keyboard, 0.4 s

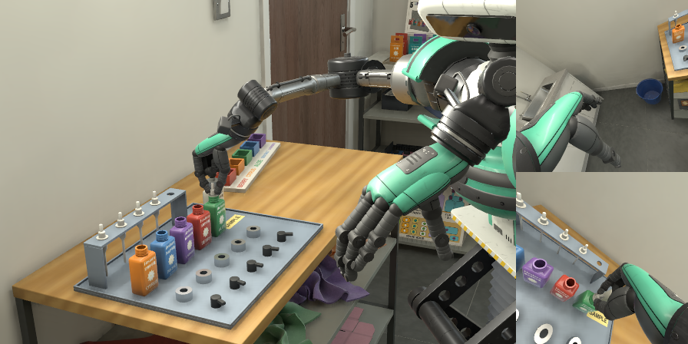R -112 525 1343, 0 100 0, -89 0 45, 1, tips 15 35 124, 16 58 125, 6 45 63, -10 42 56, -22 41 51. L 144 362 697, 0 100 0, 99 0 16, 96, tips 15 12 123, 21 -106 124, 4 -106 125, -13 -107 122, -28 -104 102. Base. Camera 636, -1 34 94, 100 3 0

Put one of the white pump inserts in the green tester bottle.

R> a1 r18 s1 z5 thumb 0 -6 1 index 0 6 1 ring 0 -1 0
